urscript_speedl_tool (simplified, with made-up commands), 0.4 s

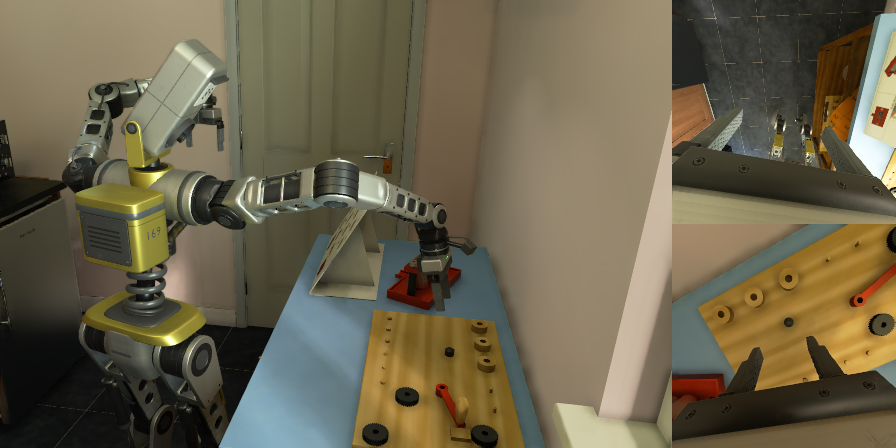R 273 621 1164, 22 97 -11, -37 -2 -93, 61. L -414 399 1762, 0 100 0, 92 0 -39, 110. Base. Camera 1626, 1 35 94, 100 -3 0

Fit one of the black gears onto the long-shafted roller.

right: speedl(in_tool([0.106, 0.207, 0.049, -0.04, 0.21, 0.13]), a=5)
right: rq_move(113)
left: speedl(in_tool([0.000, 0.000, 0.000, 0.00, 0.00, 0.00]), a=5)
left: rq_move(0)
set_base([0.000, 0.000, 0.000])
